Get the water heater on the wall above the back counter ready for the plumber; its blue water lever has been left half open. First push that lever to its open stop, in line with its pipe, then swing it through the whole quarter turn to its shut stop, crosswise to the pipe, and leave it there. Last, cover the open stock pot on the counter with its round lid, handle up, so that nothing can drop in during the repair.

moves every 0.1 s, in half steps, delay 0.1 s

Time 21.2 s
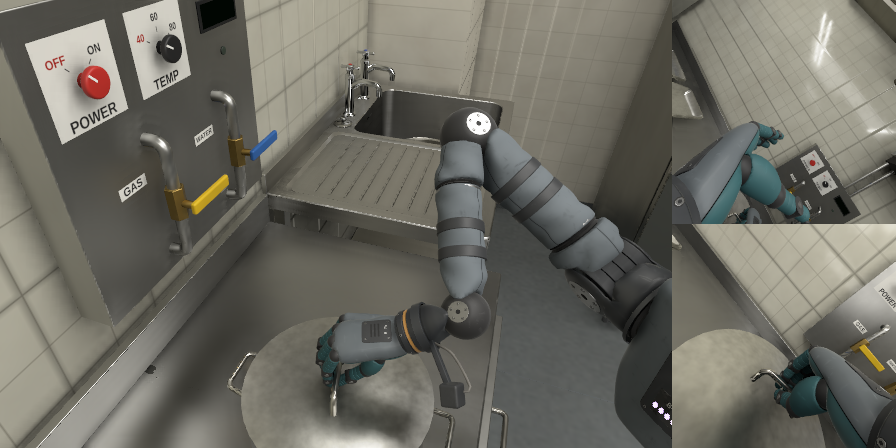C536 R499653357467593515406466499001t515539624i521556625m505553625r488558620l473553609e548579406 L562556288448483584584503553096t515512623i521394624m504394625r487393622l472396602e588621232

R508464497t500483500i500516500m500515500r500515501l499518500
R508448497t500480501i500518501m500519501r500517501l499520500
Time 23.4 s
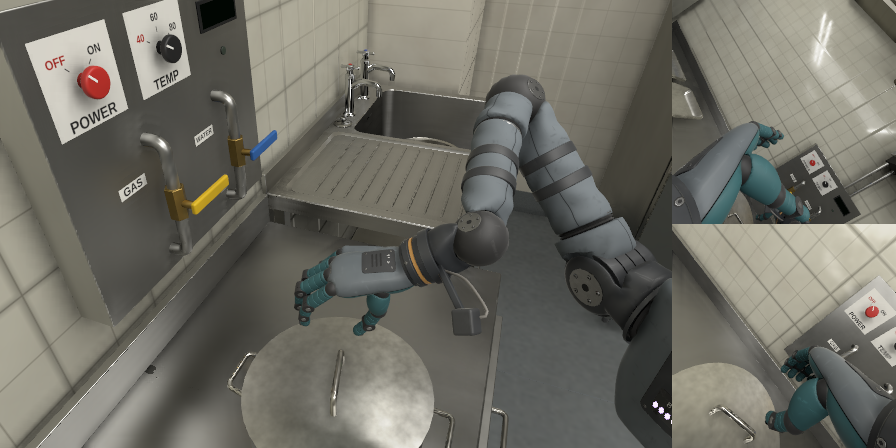C536 R498623357467593514406466499060t515510625i521585625m504585625r488585622l472587609e564569411 L562556288448483584584503553096t515512623i521394624m504394625r487393622l472396602e588621232

hold
hold
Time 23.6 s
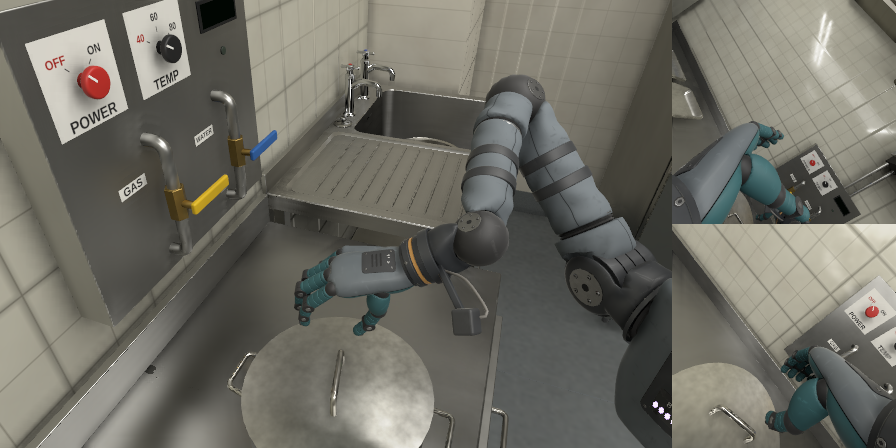C536 R498623357467593514406466499060t515510625i521585625m504585625r488585622l472587609e564569411 L562556288448483584584503553096t515512623i521394624m504394625r487393622l472396602e588621232

done
